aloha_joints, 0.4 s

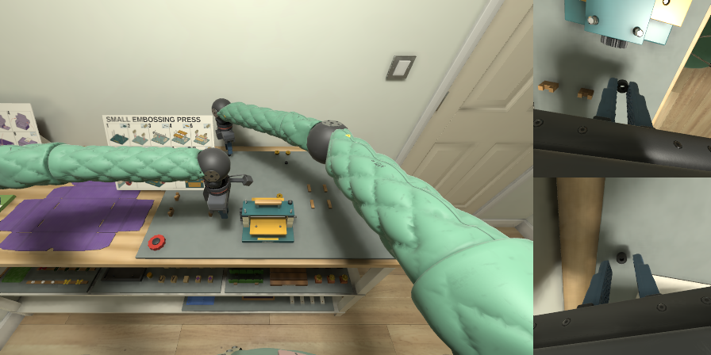R joints 78 -4 -90 45 -99 82 115, 953 188 50, 0 0 -100, -91 -42 0, 30. L joints 79 49 -96 133 75 -85 -5, 540 141 108, 0 0 -100, -100 0 0, 14. Torso joints 703. Base. Camera 147 6 665, 71 0 -71, 0 -100 0
[1.386, 0.856, -1.674, 2.314, 1.302, -1.476, -0.094, 0.13, 1.366, -0.069, -1.578, 0.788, -1.727, 1.427, 2.005, 0.27, 0.703, 0.000, 0.000, 0.000]

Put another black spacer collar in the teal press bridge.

[1.430, 0.728, -1.619, 2.296, 1.387, -1.538, 0.002, 0.00, 1.366, -0.071, -1.579, 0.785, -1.727, 1.426, 2.005, 0.27, 0.704, 0.000, 0.000, 0.001]
